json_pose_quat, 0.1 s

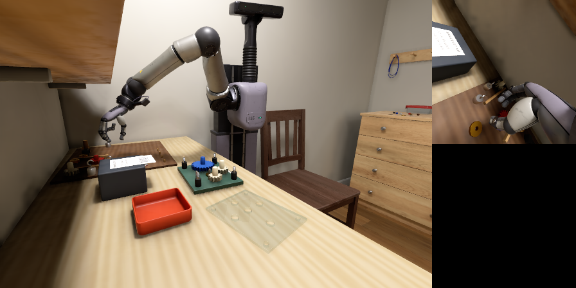R 185 -590 889, 0 0 -100, 35 -94 0, 28, tips 12 19 104, 20 60 105, 5 59 105, -8 34 55. Base. Camera 945 -478 1043, -92 32 -25, 33 95 0
{"arm": {"position": [0.185, -0.590, 0.889], "rotation": [0.002, -0.984, -0.176, 0.000], "gripper": 0.028, "thumb": [0.012, 0.019, 0.104], "index": [0.020, 0.060, 0.105], "middle": [0.005, 0.059, 0.105], "ring": [-0.008, 0.034, 0.055]}, "base": [0.000, 0.000, 0.000]}

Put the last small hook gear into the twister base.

{"arm": {"position": [0.168, -0.608, 0.864], "rotation": [0.001, -0.992, -0.125, -0.001], "thumb": [0.013, 0.020, 0.104], "index": [0.020, 0.059, 0.105]}}
